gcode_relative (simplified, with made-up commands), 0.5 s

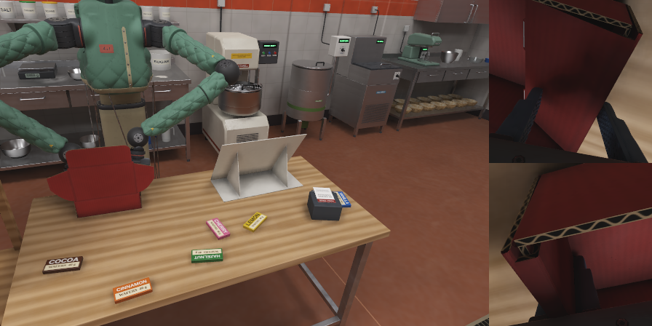R 728 -244 23, 32 -1 -95, 6 100 0, 9. L 742 -20 74, 33 -20 -92, 6 98 -19, 61. Base. Camera 1964 -62 841, -80 36 -48, 38 92 6

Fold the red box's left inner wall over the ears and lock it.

T1 G91 G1 X0.1 Y-0.4 Z-0.2 A0.0 B0.0 C0.0 S6.1
T2 G91 G1 X1.0 Y13.7 Z-38.9 A9.9 B-0.8 C-0.1 S35.0
